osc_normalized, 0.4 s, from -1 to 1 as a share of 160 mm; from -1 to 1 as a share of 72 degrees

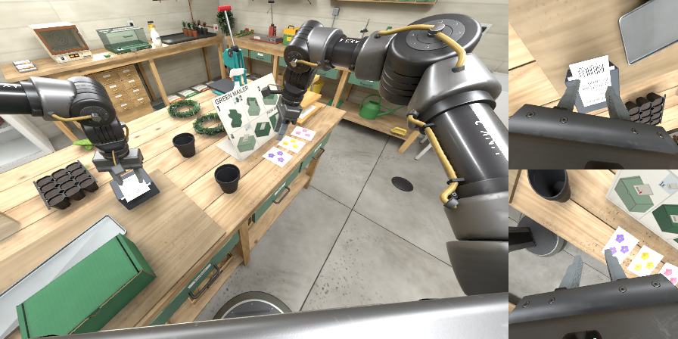R 652 -135 211, 0 21 -98, 100 1 0, 41. L 526 391 133, -2 19 -98, -26 95 18, 48. Base. Camera 130 -6 585, 67 -5 -74, -7 -100 0

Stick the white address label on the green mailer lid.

[0.000, 0.000, 0.000, 0.000, 0.000, 0.000, 0.25, -0.057, -0.108, 0.003, 0.136, 0.090, -0.383, 0.13, 0.000, 0.000, 0.000]
